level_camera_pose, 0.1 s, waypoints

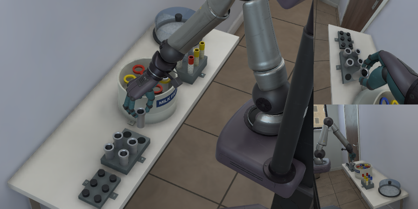R -56 1202 1175, 0 100 0, -93 0 -38, 27, tips 15 25 124, 24 67 125, 6 68 125, -10 41 58, -21 41 53. Base. Camera 1365, 0 71 71, 100 0 0
R486801544500600500407500462027t500500500i500500500m500500500r500500500l500500500 B500500500

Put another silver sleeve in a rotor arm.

R489785558500600500405500468012t501517496i499493498m500492497r500500499l500501498
